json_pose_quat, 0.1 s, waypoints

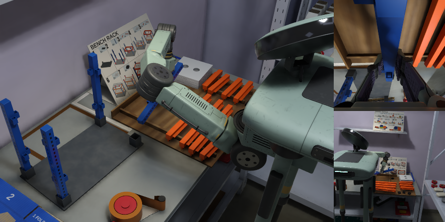R 697 -193 142, -8 26 -96, -100 -2 8, 24. Base. Camera 2 837 1043, 42 -65 -63, -83 -55 2
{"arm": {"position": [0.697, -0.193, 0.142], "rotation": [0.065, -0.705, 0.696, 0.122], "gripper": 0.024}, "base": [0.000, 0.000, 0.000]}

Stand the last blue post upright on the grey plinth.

{"arm": {"position": [0.695, -0.137, 0.179], "rotation": [-0.054, -0.699, 0.712, 0.034], "gripper": 0.014}}
